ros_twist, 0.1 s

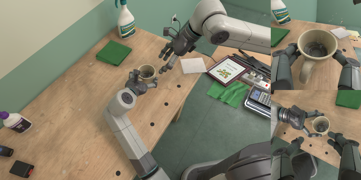R 528 315 201, 6 53 -85, 94 -33 -14, 65, tips 0 -42 145, 12 40 147, -12 40 147. L 563 379 87, 74 -50 -44, -56 -83 0, 71, tips 0 46 145, 12 -41 147, -12 -42 147. Camera 94 457 726, 54 -2 -84, -16 -99 -7

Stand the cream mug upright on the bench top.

right_twist: {linear: {x: 0.066, y: -0.048, z: -0.110}, angular: {x: -0.01, y: 0.41, z: -0.55}}
right_gripper: {position: 0.044}
right_thumb: {thumb_x: 0.000, thumb_y: 0.034, thumb_z: 0.000}
right_index: {index_x: 0.000, index_y: -0.030, index_z: 0.000}
right_middle: {middle_x: 0.000, middle_y: -0.033, middle_z: 0.000}
left_twist: {linear: {x: 0.019, y: 0.004, z: -0.081}, angular: {x: -0.02, y: 0.00, z: 0.06}}
left_gripper: {position: 0.056}
left_thumb: {thumb_x: 0.000, thumb_y: 0.019, thumb_z: 0.001}
left_index: {index_x: 0.000, index_y: -0.015, index_z: 0.001}
left_middle: {middle_x: 0.000, middle_y: -0.016, middle_z: 0.002}
